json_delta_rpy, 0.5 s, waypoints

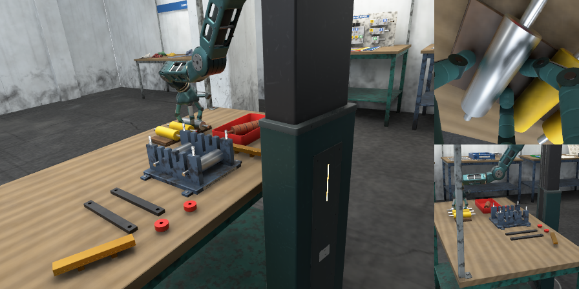R 525 -70 33, 0 0 -100, -12 99 0, 49, tips 0 -48 153, 22 13 152, -22 13 152. Base. Camera -544 595 411, 75 -56 -36, -62 -78 -9

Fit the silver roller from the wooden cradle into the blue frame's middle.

{"arm": {"position": {"x": -0.5, "y": -0.1, "z": 0.3}, "grip": 0.19, "thumb": {"thumb_x": 0.0, "thumb_y": 24.9, "thumb_z": -1.1}, "index": {"index_x": -1.0, "index_y": -1.0, "index_z": 0.0}, "middle": {"middle_x": 2.0, "middle_y": -1.0, "middle_z": 0.0}}}
